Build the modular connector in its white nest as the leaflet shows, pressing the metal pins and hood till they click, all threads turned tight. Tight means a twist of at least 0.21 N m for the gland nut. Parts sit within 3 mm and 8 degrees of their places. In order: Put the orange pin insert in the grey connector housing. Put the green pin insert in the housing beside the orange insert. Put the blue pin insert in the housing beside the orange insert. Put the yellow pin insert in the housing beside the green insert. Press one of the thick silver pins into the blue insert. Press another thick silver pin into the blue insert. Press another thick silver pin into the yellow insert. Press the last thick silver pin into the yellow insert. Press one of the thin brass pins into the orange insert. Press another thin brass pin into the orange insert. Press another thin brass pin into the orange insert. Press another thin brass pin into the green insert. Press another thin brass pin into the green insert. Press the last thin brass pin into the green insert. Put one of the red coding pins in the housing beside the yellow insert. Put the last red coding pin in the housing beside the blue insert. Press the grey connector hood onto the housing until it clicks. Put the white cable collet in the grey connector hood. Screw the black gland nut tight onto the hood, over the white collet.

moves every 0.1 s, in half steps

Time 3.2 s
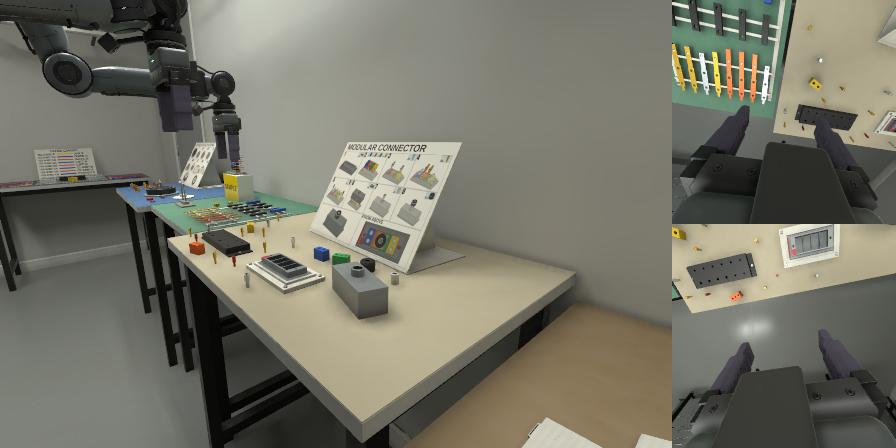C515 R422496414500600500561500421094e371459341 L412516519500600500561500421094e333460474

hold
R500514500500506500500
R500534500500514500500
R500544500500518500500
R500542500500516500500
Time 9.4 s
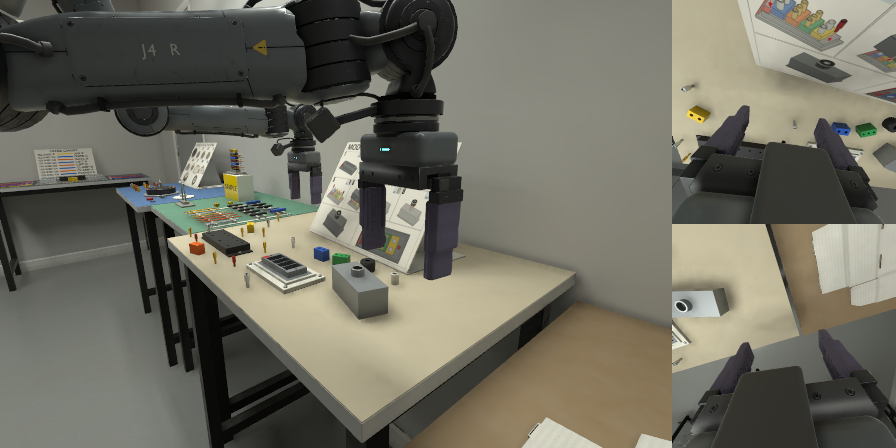C515 R514534335500600500550500413094e425486318 L475544478500600500561500421094e396486434

R500512500e502526499 L500512500e500524500
hold
hold
hold
L500502500
L500502500500500500460
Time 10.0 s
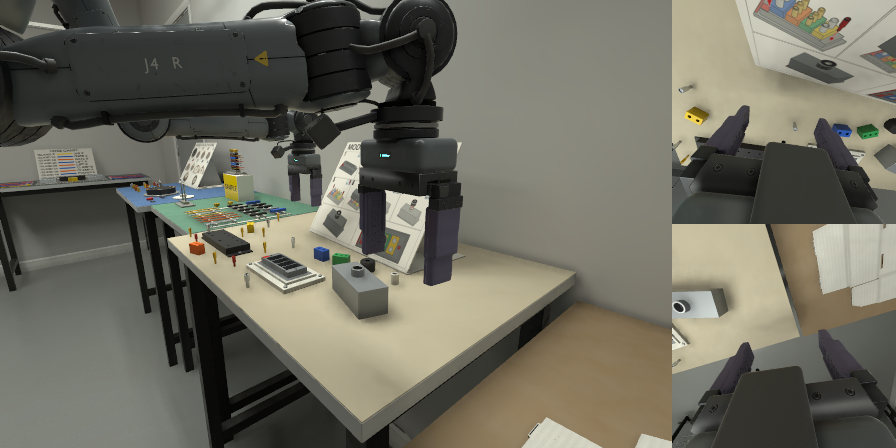C515 R514535335500600500550500413094e426489318 L475544478500600500561500421094e396489434

L491506496500506500460
L477514492500514500460
L458524485500522500460
L447528480500530500460
L438530478500534500469
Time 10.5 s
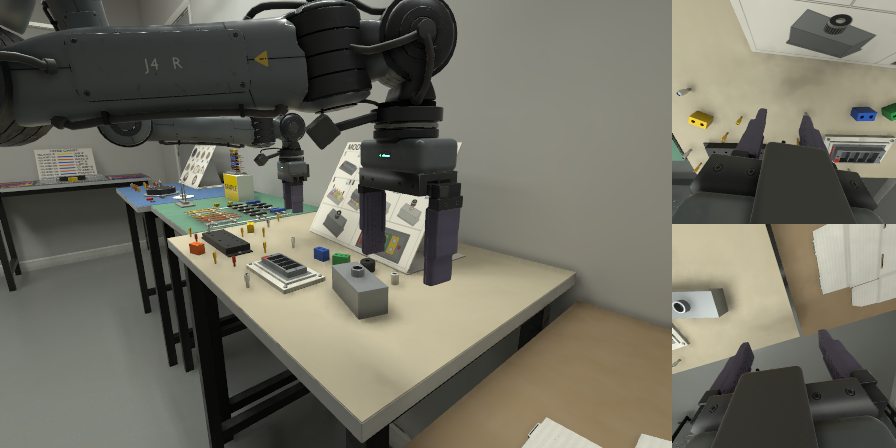C515 R514535335500600500550500413094e426489318 L465550474500600500544500410041e388491430

L436528478500536500500
L433524477500536500500
L433520475500536500500
L432518473500536500500
L432516473500536500500
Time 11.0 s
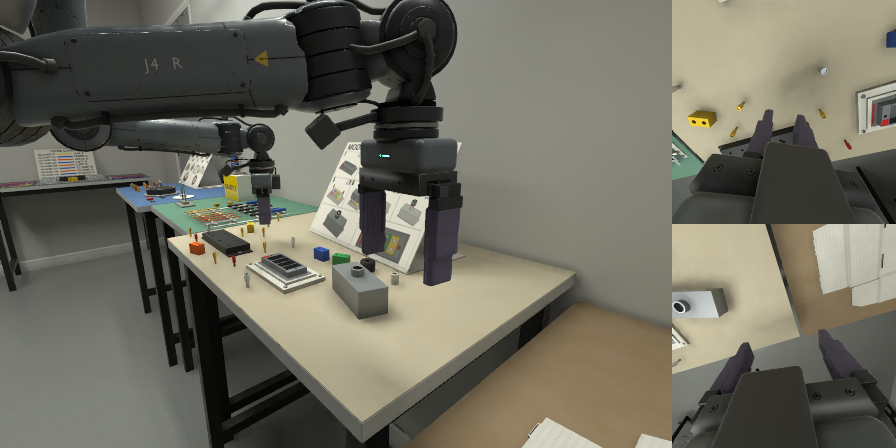C515 R514535335500600500550500413094e426489318 L446555467500600500511500401031e372493420

L431514476500536500500
L431512476500536500500
L430508474500534500500
L430506474500534500500
L430504474500536500500
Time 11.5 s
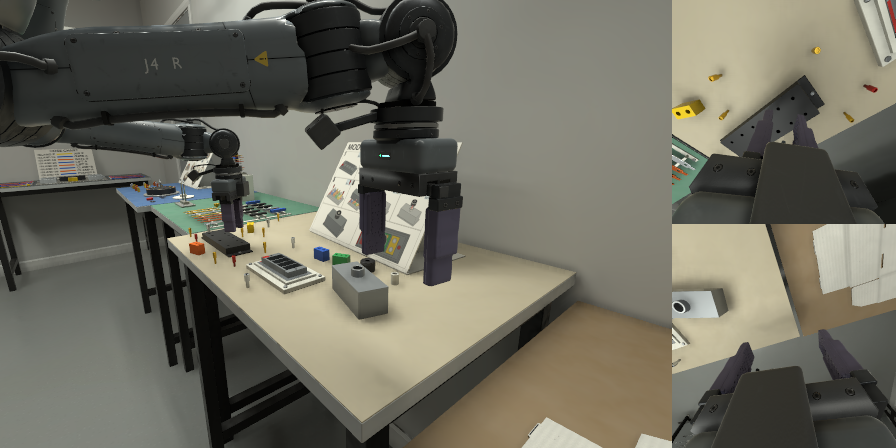C515 R514535335500600500550500413094e426489318 L427558460501600500477501403031e357490410

L431502476501536502500
L431504476501534502500
L433506475500534500500
L442508479498530501500
L454512484498524501500
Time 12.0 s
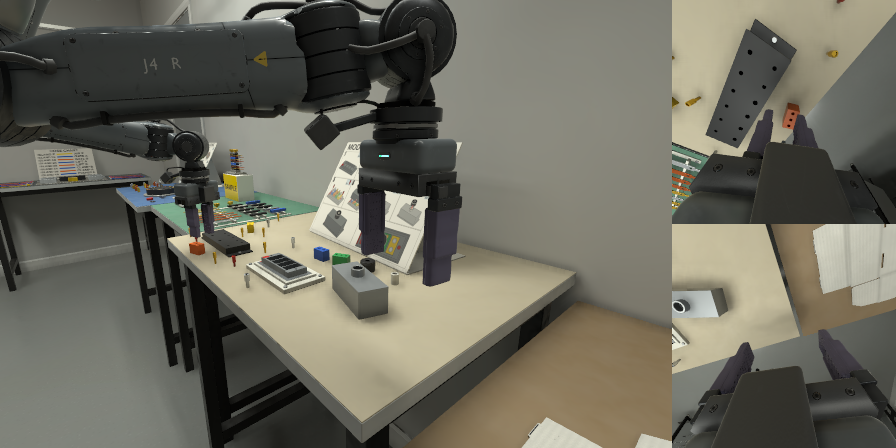C515 R514535335500600500550500413094e426489318 L410559454500600500448500415031e344484402

L472514489500516500500
L484514496500510500500
L496510499
hold
hold
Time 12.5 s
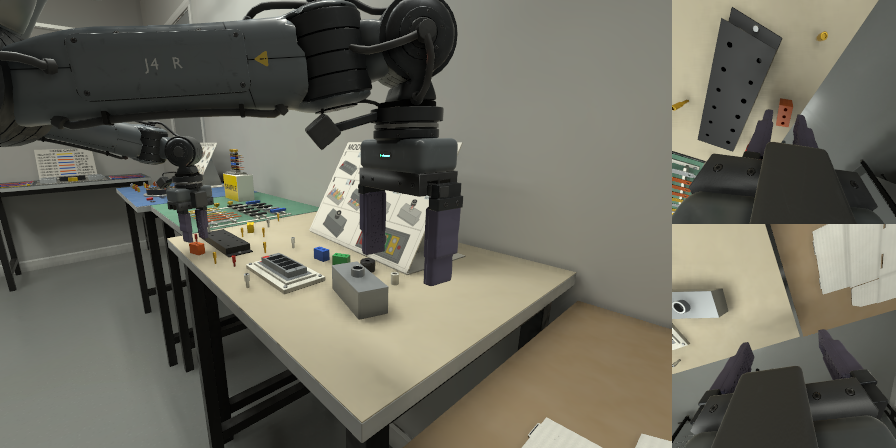C515 R514535335500600500550500413094e426489318 L407562453500600500442500418031e339483403

hold
hold
L502508499500498500500
L504516499
L502520499502498499500
L500522500502498499468
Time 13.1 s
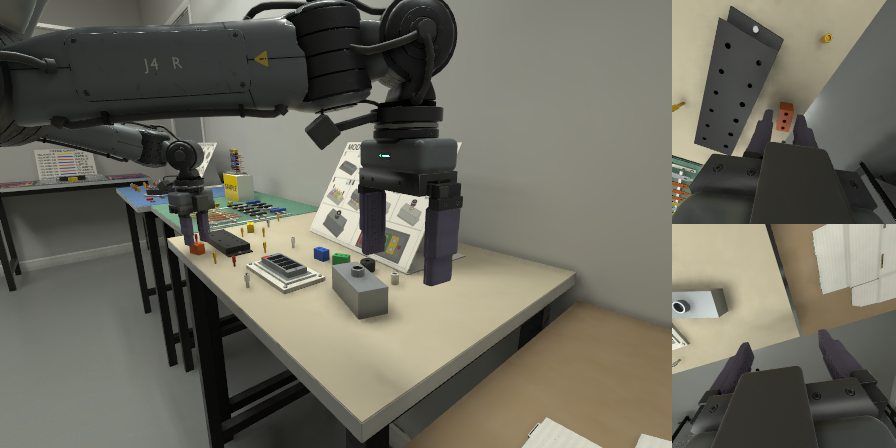C515 R514535335500600500550500413094e426489318 L407565453501600500443501418031e337482407

L498516501
L500510500
hold
hold
hold
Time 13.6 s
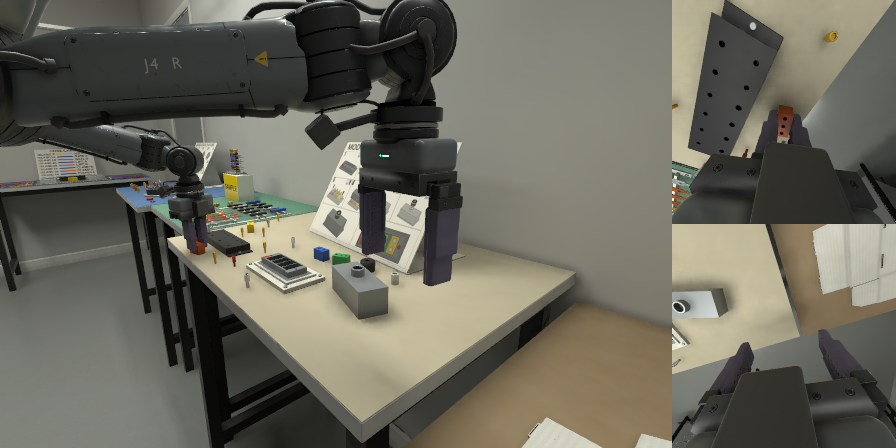C515 R514535335500600500550500413094e426489318 L407567453501600501444501417019e336482410

hold
hold
hold
L502482499500496500500
L504462499498490501500
L514448492498478501500
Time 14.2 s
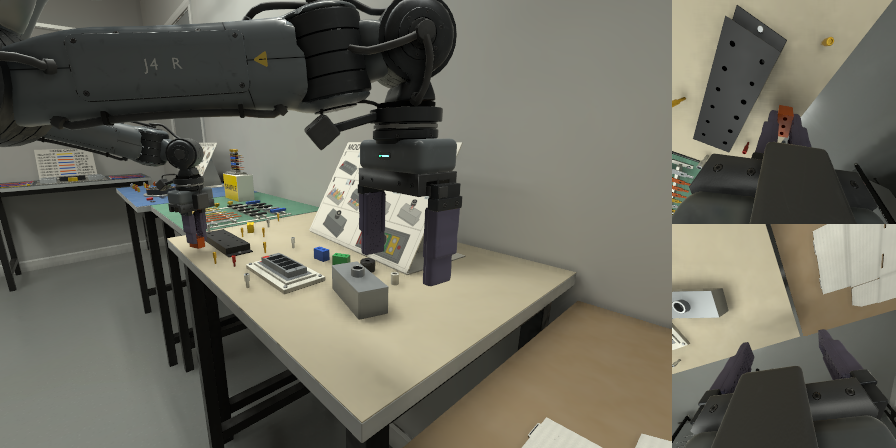C515 R514535335500600500550500413094e426489318 L408562453501600500449500414019e338483405

L527442484501468502500
L541450474501464502500
L553464468500464500500
L564480463500464500500
L568492462500464500500
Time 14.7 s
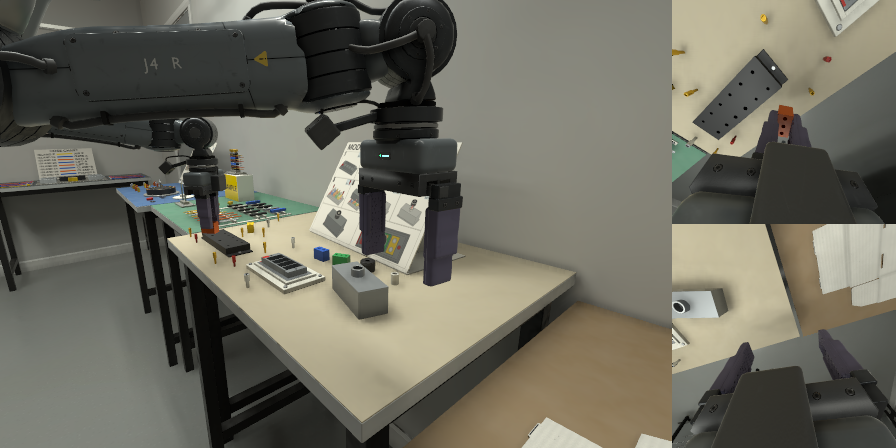C515 R514535335500600500550500413094e426489318 L422551444500600501481500402019e342484403

L568498460500464500500
L565500459500464500500
L567500458498464499500
L568500460498464499500
L567500458500464500500
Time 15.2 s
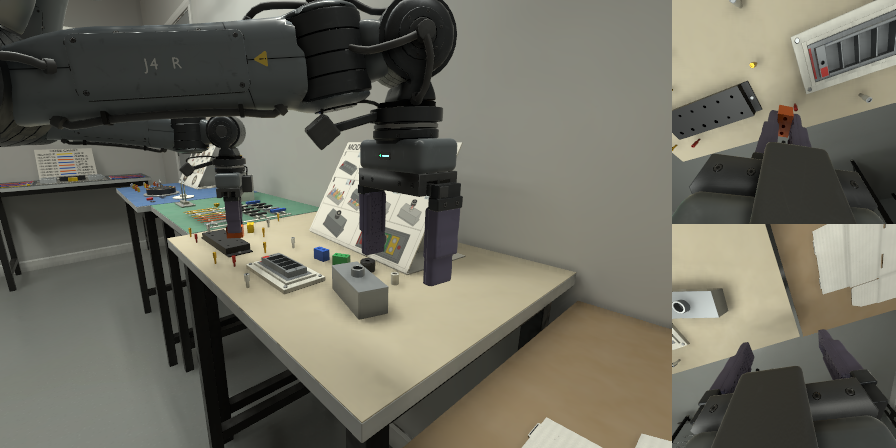C515 R514535335500600500550500413094e426489317 L440551433499600500516500401019e351489415

L566498461500464500500
L568498460499464498500
L569500458499464498500
L566502461500466500500
L563504464500466500500
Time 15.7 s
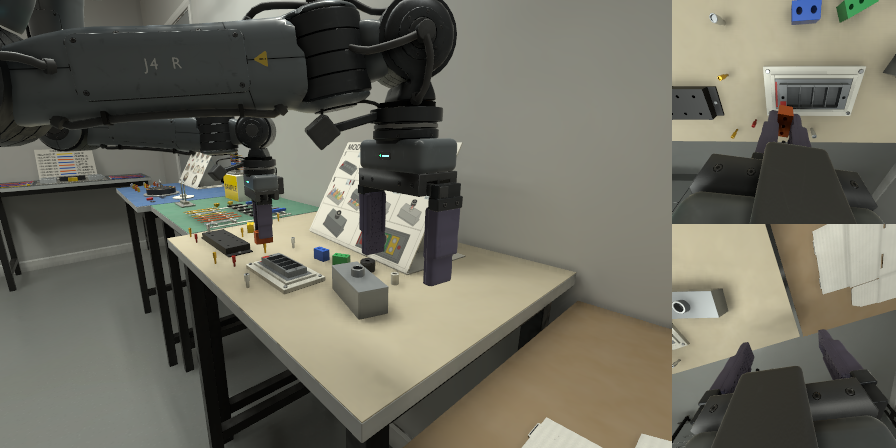C515 R514535335500600500550500413094e426489317 L459552422499600500548501412019e367492422

L553508468499470498500
L541514474499476498500
L523518485498486501500
L509516495
L499510498500498500500
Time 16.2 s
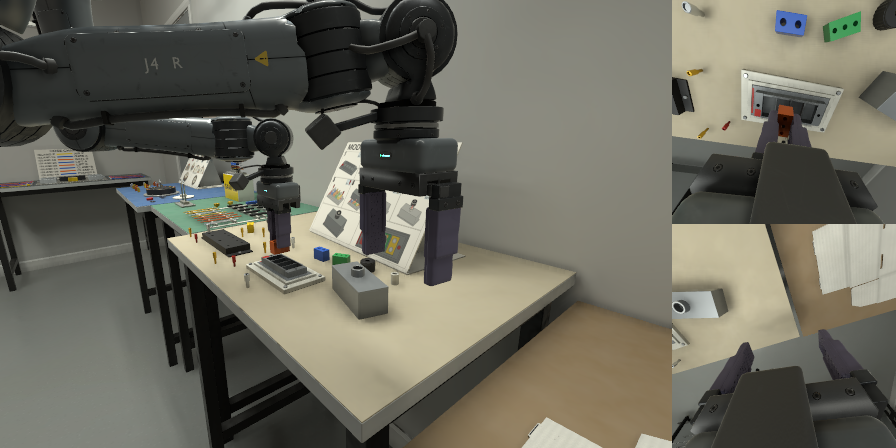C515 R514535335500600500550500413094e426489317 L466556417499600500561500421019e376493421

L498504501
hold
hold
hold
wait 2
L500508500499502498500
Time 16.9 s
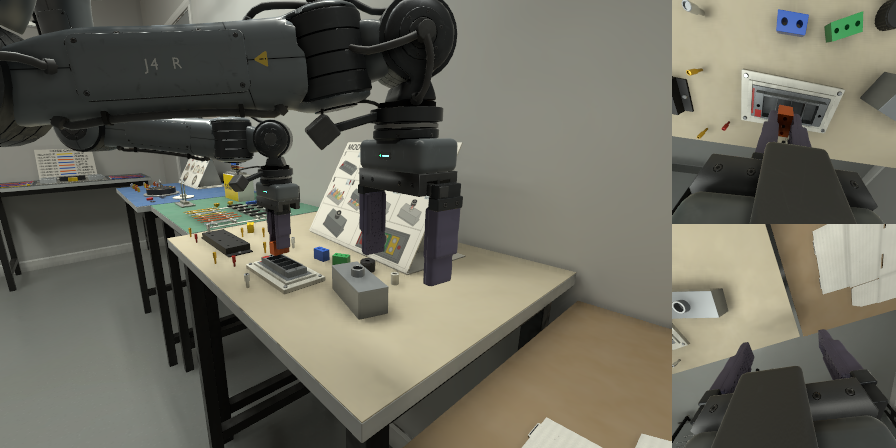C515 R514535335500600500550500413094e426489318 L466556418500600500562500421019e376493422

L499516502
L499518502
L501516502
L502514499
L500510500
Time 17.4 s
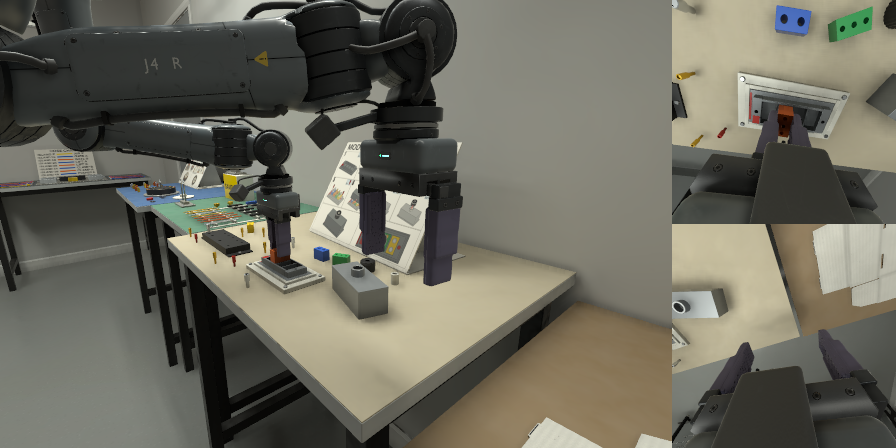C515 R514535335500600500550500413094e426489318 L466560418500600500561500421019e376493421

L500506500
hold
L500504500502500499500
hold
hold
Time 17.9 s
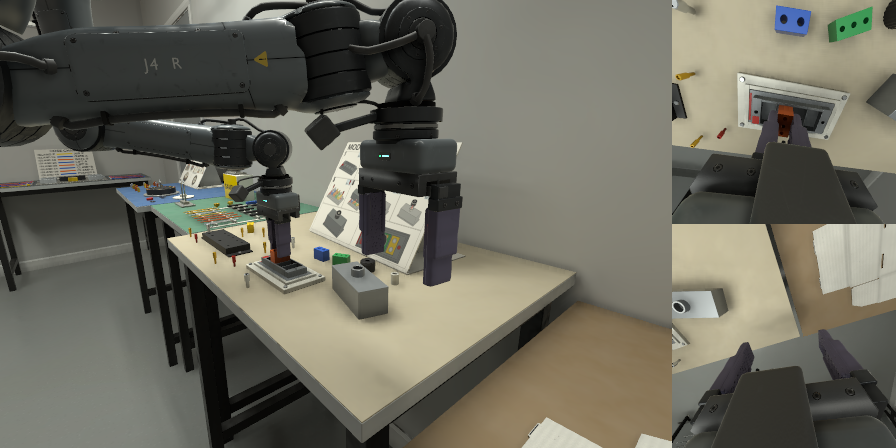C515 R514535335500600500550500413094e426489318 L466560418501600500561500421019e376493422

L498496501
L498488501
L500482500
L500480500
L500484500
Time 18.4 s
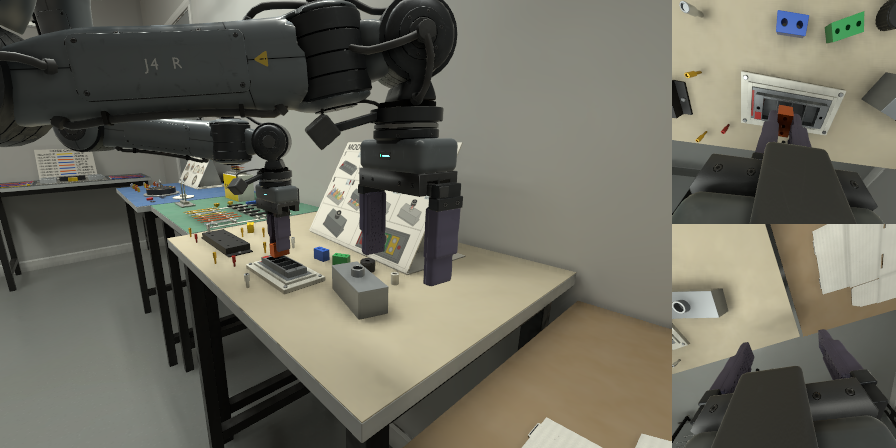C515 R514535335500600500550500413094e426489318 L466557418501600500561500421019e376493422

L500490500
hold
hold
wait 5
L498508499
L498516499498498501500
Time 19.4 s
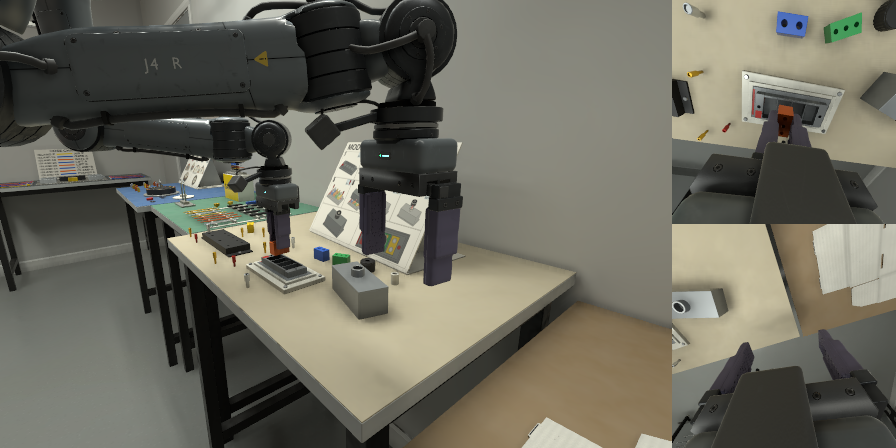C515 R514535335500600500550500413094e426489318 L466556418501600500561500421019e375493422

L498518501
L501516502500500500500
L501514502
L500512500
hold
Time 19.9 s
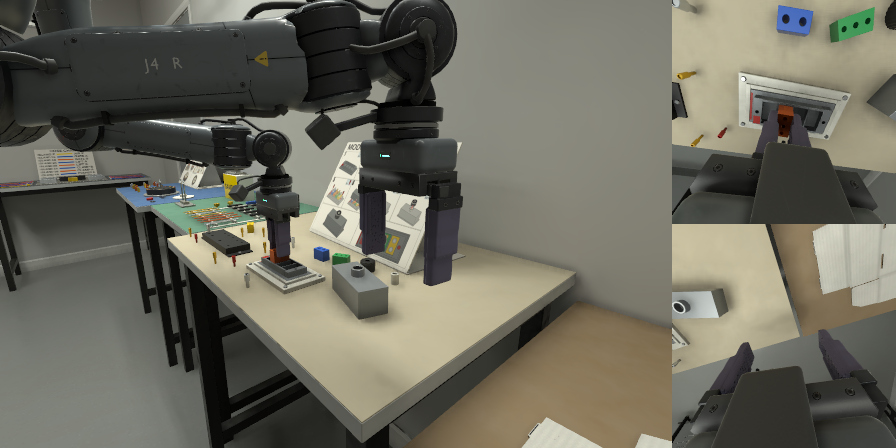C515 R514535335500600500550500413094e426489318 L466561418500600500561500421019e376493421

hold
hold
L500506500
L500512500
L499512498
